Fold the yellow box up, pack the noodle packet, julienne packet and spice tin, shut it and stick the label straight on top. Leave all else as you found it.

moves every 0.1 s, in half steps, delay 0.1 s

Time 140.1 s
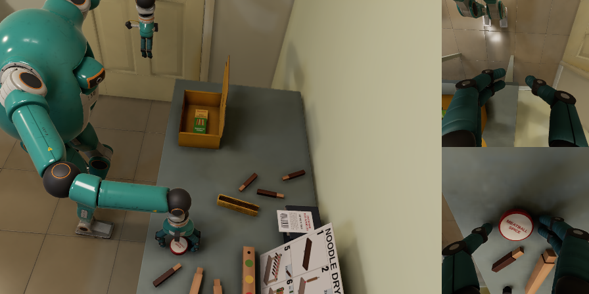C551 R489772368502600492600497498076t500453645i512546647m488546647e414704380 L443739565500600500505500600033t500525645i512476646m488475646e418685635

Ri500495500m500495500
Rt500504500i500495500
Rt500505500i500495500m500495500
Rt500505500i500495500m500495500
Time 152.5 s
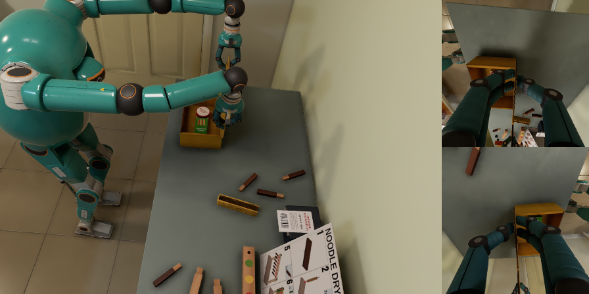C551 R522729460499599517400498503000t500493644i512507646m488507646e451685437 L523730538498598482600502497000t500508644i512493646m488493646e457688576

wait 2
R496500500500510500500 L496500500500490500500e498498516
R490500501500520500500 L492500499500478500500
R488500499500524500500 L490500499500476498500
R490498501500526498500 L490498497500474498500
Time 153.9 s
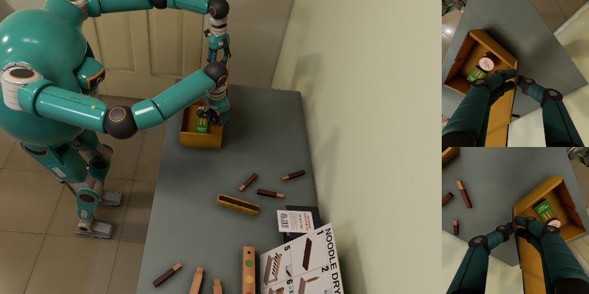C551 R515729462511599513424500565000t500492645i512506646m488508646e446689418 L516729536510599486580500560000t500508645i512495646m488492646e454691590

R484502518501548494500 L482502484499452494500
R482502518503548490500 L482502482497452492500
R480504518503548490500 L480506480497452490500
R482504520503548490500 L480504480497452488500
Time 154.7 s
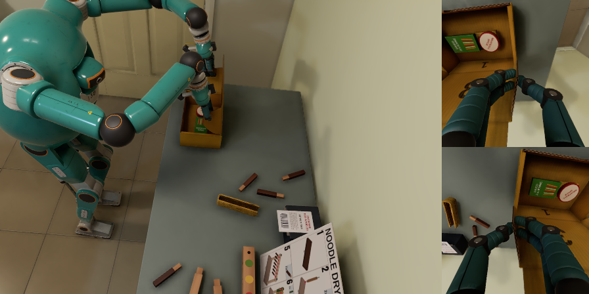C551 R508731470530595501492502600000t500492645i512506646m488508646e445691414 L508731529531595497513499599000t500508645i512495646m488493646e453693593

R483512510504526479500 L483512490496474478500
R474520503501508472500t500519489i500487494m500484493 L476520499499492472500
R470524499500500468500 L472524503498500468500
R470526499500498468500 L472526501500502466500e484516534
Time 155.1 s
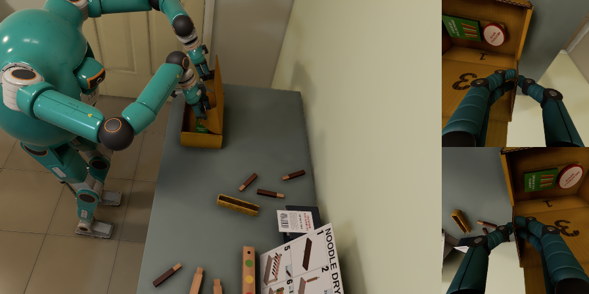C551 R505733473542591496512498599000t500493645i512506646m488508646e443694410 L505733527542591501493502600000t500508645i512495646m488492646e452696595

R472528499498498466500 L472528501500502466500
R474530501498498468500 L474530501498502468500
R476536501501500470500 L476536501499500472500
R478538500501500472500 L476536501499500472500
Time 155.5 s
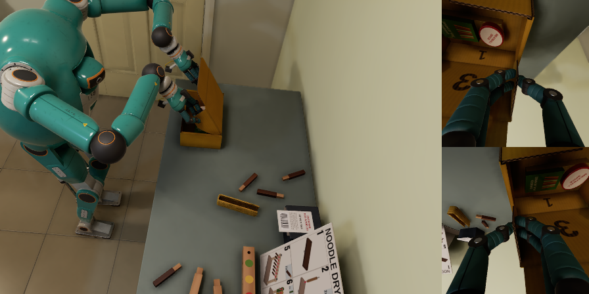C551 R498739473566575496510496599000t500493644i512506646m488508646e439700404 L499740527566575500495505600000t500508645i512495646m488492646e449701601

R480540500499500474500 L478540500499500474500
R482540500499500476500 L482540500499500474500
R486538502500502478500 L488538499500500478500
R492528501500502486500 L494528499500500486500
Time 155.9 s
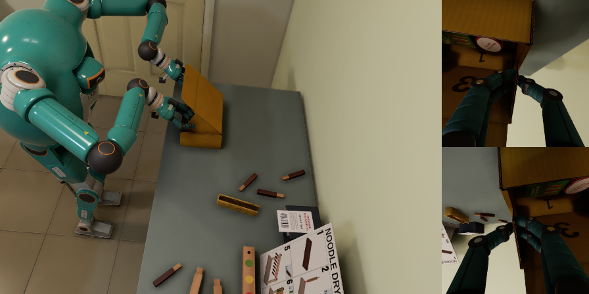C551 R494746473579562496509495599000t500493644i512506646m488508646e436709401 L495747527579562499497506600000t500508645i512495646m488493646e447710603

R504498500500500504500 L504496502500498504500
R516466498498500522500 L514466500502498522500
R524452497499502530500e517438504 L522452500501500530500
R524458497501500530500 L524456499499500530500
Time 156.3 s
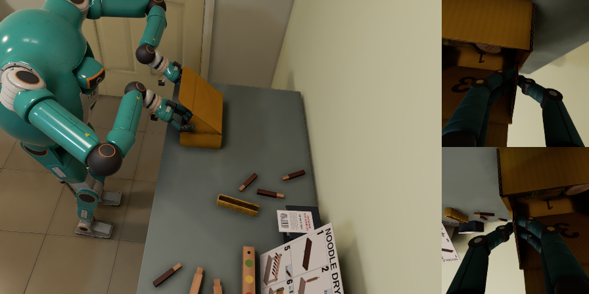C551 R494746473580560496509495599000t500493644i512506646m488508646e436709402 L494747527580560500496506600000t500508645i512494646m488493645e447710602

R514472500500500520500 L516472500500500518500
L504488500501500506500i500512494
hold
hold
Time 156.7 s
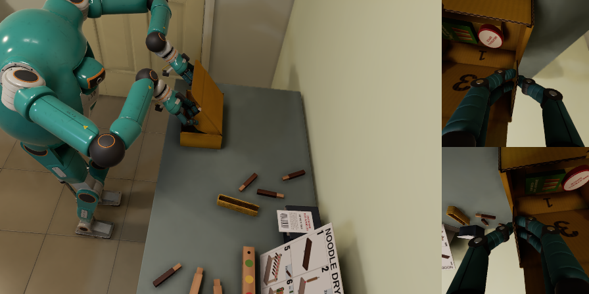C551 R497741473570572496510496599000t500493644i512506646m488508646e438701403 L497741527570571500496505600000t500508645i512494646m488492646e449704602

R500500500
hold
R500502500
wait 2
Rt500510496i500493497m500491497 Lt500490495i500506497m500508496
Rt500501500i500499500m500499500 Lt500499500i500501500m500501500
Rt500499500i500501500m500501500 Lt500502500i500499500m500499500
Rt500498500i500503500m500503500 Lt500503500i500497500m500498500
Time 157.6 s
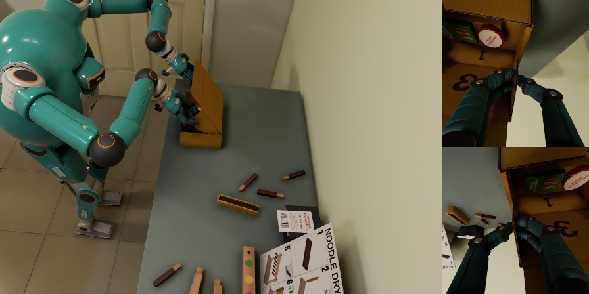C551 R497741473570571496510496599000t500492645i512506646m488508647e438701403 L497741527570571500496505600000t500508645i512494646m488492646e449704602

Rt500497499i500504499m500504499 Lt500503499i500496499m500496499
Rt500492500i500510500m500508500 Lt500507499i500490500m500492500
Rt500486499i500513500m500511500 Lt500512500i500487501m500489501
Rt500489500 Li500489501m500491501
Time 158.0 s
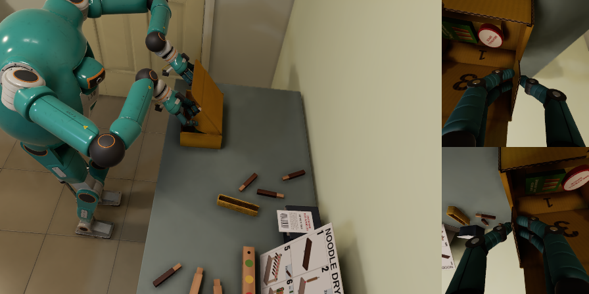C551 R497741473570571496510496599005t500488645i512509646m488512646e438701403 L497741527570571500496505600006t500513645i512491645m488489646e449704602

Rt500494500
Lt500501500i500497500m500497500
Ri500502500
hold
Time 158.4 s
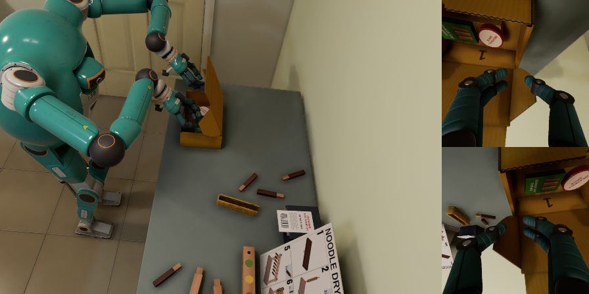C551 R497741473570571496510496599027t500477645i512521646m488522647e438701403 L497741527570571500496505600028t500524645i512479646m488479647e449704602

hold
hold
R490490499 L492490501
R474472501500500502500 L474472501500500502500
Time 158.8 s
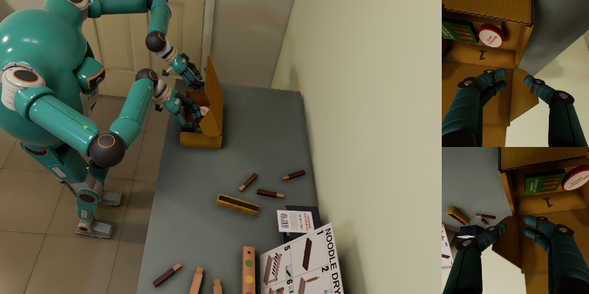C551 R497741473570571496510496599028t500476645i512522646m488522647e438701403 L497741527570571500496505600028t500523645i512478646m488478647e449704602

R463460496 L462460504500500504500e501470506
R460460486500500502500 L461458512
R468470463 L470470538500500502500
R480484430500500502500 L482484572
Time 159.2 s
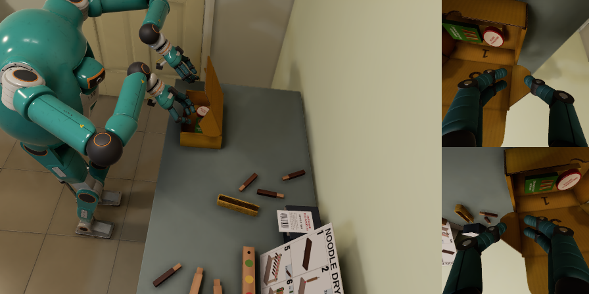C551 R490733471569572497510495599028t500476645i512522646m488522647e437697401 L490734529569572500496504600028t500523645i512478646m488478647e448698603

R488496415504502504500 L493490585496496502500t500509500i500491500m500491500
R490500425511506505500 L500486576492490505500t500511500i500489500m500489500
R492504451521512512500 L511476547483478510500
R498508480536518518500 L524464513472462517500i500495500
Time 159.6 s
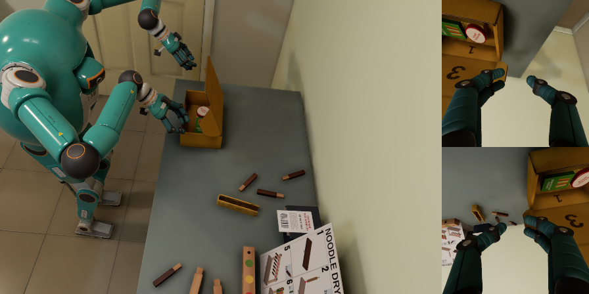C551 R486731456568574498512492599028t500476645i512522646m488522647e424693386 L488730545568574500492507599041t500530645i512472647m488472647e438695619

R502512500547524523500 L534456494464452522500
R501514508551526524500e478506484 L535454486462450522500
R499512510551524524500 L533454486464450520500
R499512508551524522500 L533452488464450520500
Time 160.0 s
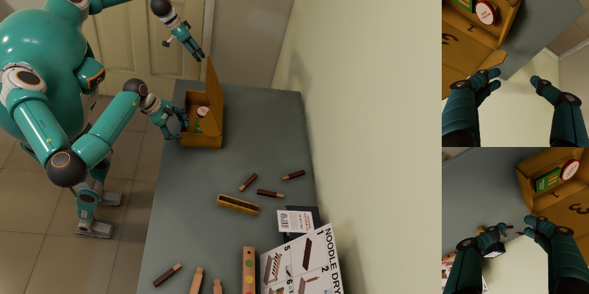C551 R485733454558581511528468590028t500476645i512522646m488522647e418694381 L493723546557582501463525589049t500534645i512468647m488467647e441692615

R499516508549524523500 L533454488462450520500
R499514508549524523500 L535454486462452520500e519482470
R499514506551526524500 L533454488462452520500
R497514506551526524500 L533452488462450520500
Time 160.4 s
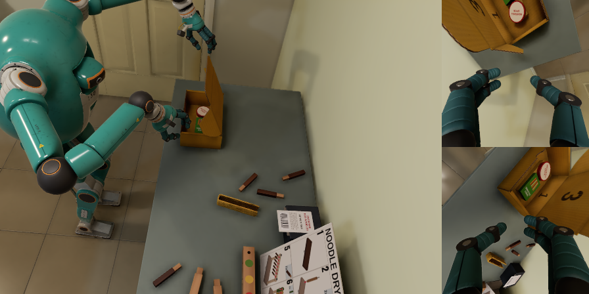C551 R485737457547581536554442561028t500476645i512522646m488522647e412698378 L501711542542591494425538554050t500534645i512467647m488467647e446689607

R497514508551524522500 L530456485464450520500
R497516508549524523500 L530462477464452520500
R497516508549524523500 L524476459472464515500
R499514510551524522500 L517490434
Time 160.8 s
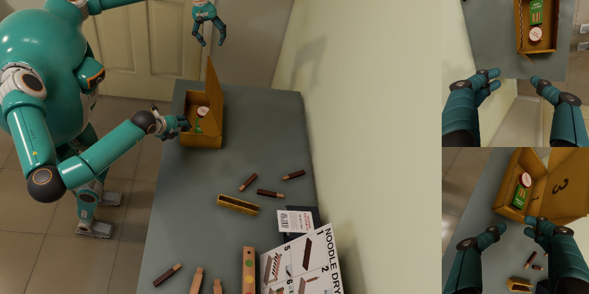C551 R484740459542571557573437525028t500476645i512522646m488522647e406704375 L507702538531593481406533511050t500534645i512467647m488467647e450686600

R497516508551524524500 L511500414498496500500
R495516509551524524500 L507508405
R497516510551526522500e472538497 L505510401
R497516510549526523500e472542499 L505512401
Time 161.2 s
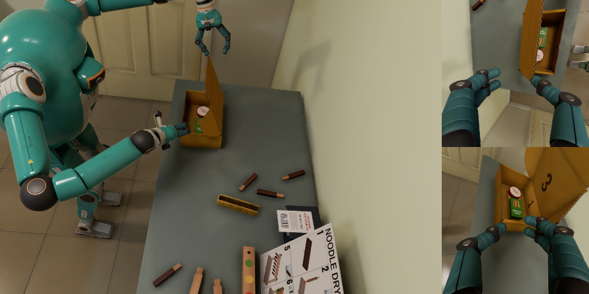C551 R484742461543555572584447491028t500476645i512522646m488522647e399713373 L510701523529593478405530502050t500534645i512467647m488467647e455685586

R497516510549524523500e468554504 L504512409
R495516511551524522500 L504512427
R497512510551524522500 L505506451
R495514513549524523500 L502504482
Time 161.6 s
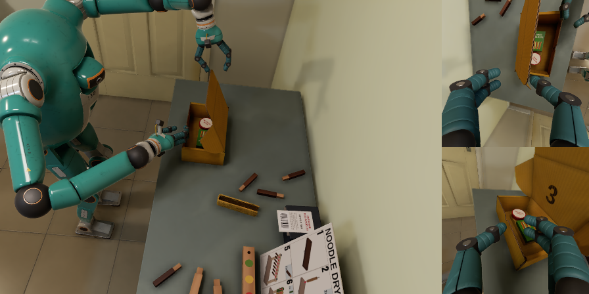C551 R483746464551531580586475455028t500476645i512522646m488522647e393724374 L511703501529593479405530502049t500534645i512467647m488467647e457683570

R497510510536520516500 L500500498
R498506504517510508500
R500502500
hold
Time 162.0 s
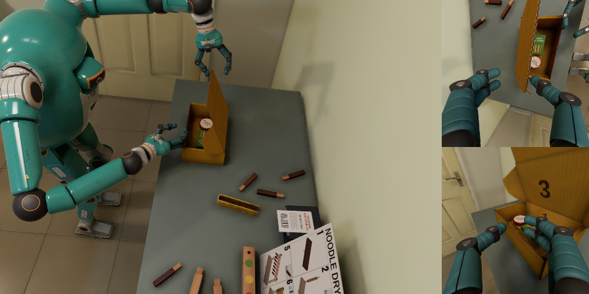C551 R483748465559516579580499440028t500476645i512522646m488522647e387734377 L511704499530593478405531502049t500534645i512467647m488467647e457683567

hold
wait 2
R488464483 L495476511t500496500i500504500m500504500
R476432468 L490458519i500505500m500505500
R481448476e476478485 L492466515t500495500i500505500m500505500
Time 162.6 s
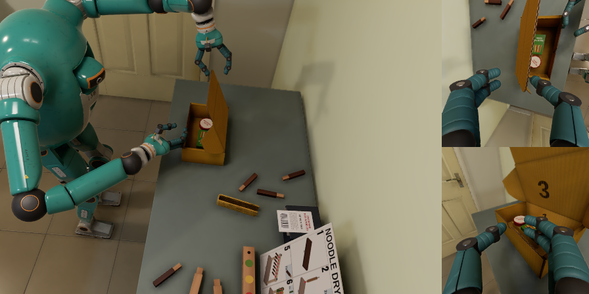C551 R483747465559516579580500440028t500476645i512522646m488522647e386732375 L511703499530593478405531502049t500534645i512468647m488467647e457682568

Re485526508 L497492506t500495500i500505500m500505500
Re490546519 Lt500495500i500504500m500504500
Re491550523 Lt500497500
R500498500e489554527 Lt500492498i500507498m500507498
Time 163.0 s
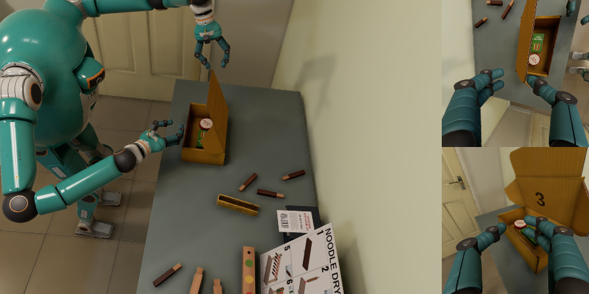C551 R479738461559516579580500440028t500476645i512522646m488522647e382733375 L510698502530593478405531502037t500528645i512473647m488473647e457680569

Re490556533 Lt500498500i500502500m500502500
Re490558539 Lt500501500i500499500m500499500
R502500500500500498500e493560545 Lt500503501i500497501
Re495560549
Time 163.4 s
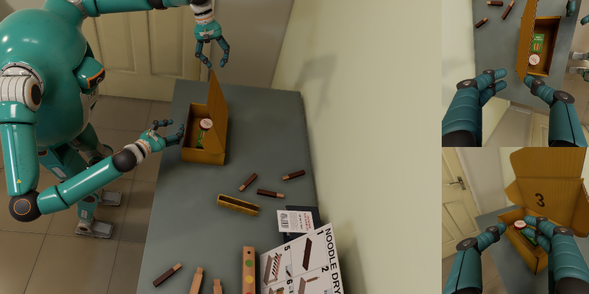C551 R479738461559516579580500440028t500476645i512522646m488522647e380745382 L510697502530593478405531502028t500523645i512478646m488478646e457680569

Re498558553
Re502556558
R500498500t500498500i500502500m500503500e505552562 L500498502
R497484492505506506500e501532542 L499498530
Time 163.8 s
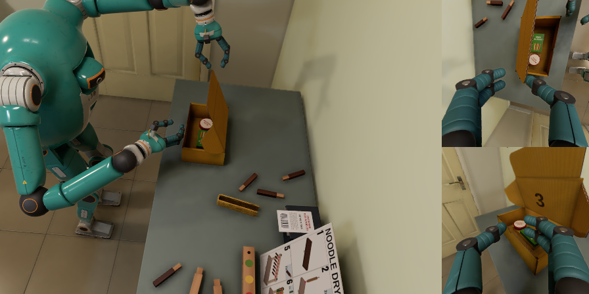C551 R480738461559516579580500440028t500476645i512522646m488522647e379758394 L510698502530593478405531502033t500525645i512476647m488475646e457680569

R494464481513512511500m500502500 L500496570
R496464482524522519500 L498498593e489506578
R507478487533532528500 L499498595e487506578
R511486491540538532500 L498502573506514497500e488506558
